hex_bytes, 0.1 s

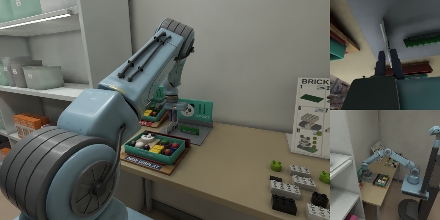R 26 304 824, 0 100 0, 88 0 -47, 12. Base. Camera 367, -1 30 95, 100 3 0

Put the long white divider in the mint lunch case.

80180B834800800800D47800800800
